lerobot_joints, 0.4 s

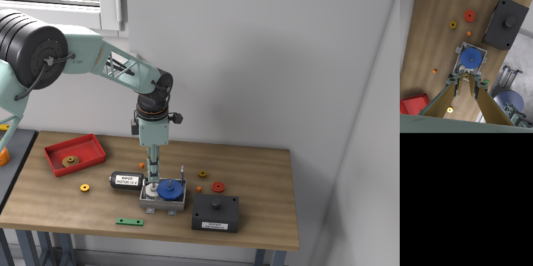R joints 30 50 83 0 48 48, 811 -445 115, 0 0 -100, -98 -21 0, 18. Torso joints 143. Camera -290 -601 1237, 76 1 -65, 6 -100 5
{"j1.pos": 29.7, "j2.pos": 49.5, "j3.pos": 83.1, "j4.pos": 0.0, "j5.pos": 47.6, "j6.pos": 48.3, "grip.pos": 10, "t1.pos": 143.1}

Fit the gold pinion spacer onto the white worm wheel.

{"j1.pos": 29.7, "j2.pos": 49.7, "j3.pos": 83.3, "j4.pos": 0.1, "j5.pos": 47.1, "j6.pos": 48.2, "grip.pos": 0, "t1.pos": 143.2}
